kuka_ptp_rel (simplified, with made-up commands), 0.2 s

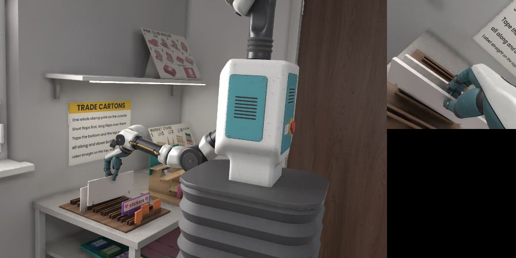R joints 37 3 65 -2 -64 8, 640 -273 138, 1 0 -100, 99 -15 1, 1, tips 15 39 125, 24 55 125, 6 55 126, -10 43 55, -22 42 51. Torso joints 451. Base. Camera -242 906 575, 40 -90 -15, -91 -41 6

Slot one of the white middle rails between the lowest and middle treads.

PTP_REL {A1 0.50, A2 0.00, A3 2.51, A4 0.05, A5 -3.00, A6 -0.17}
GRIP(0.0)
